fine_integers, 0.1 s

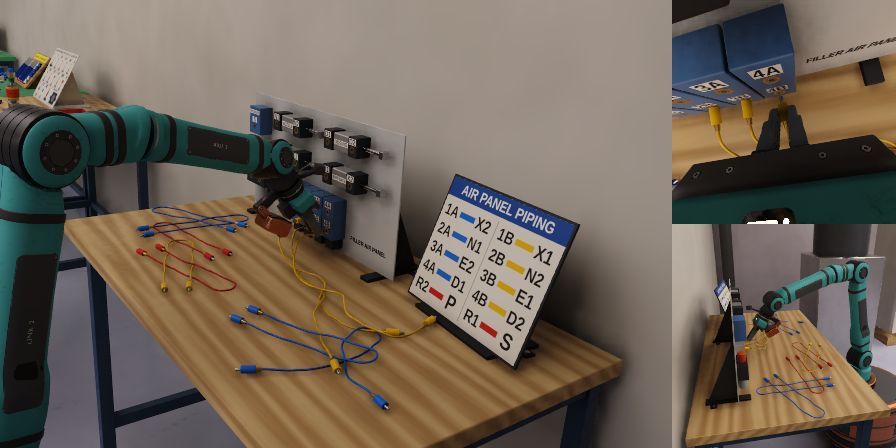R 752 364 80, 54 12 -83, 21 -98 0, 12. Base. Camera 193 -1059 617, 38 87 -32, 92 -38 5
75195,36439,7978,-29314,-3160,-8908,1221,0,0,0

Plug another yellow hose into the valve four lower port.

75804,36539,8022,-29294,-3157,-8955,0,-8,-2,0
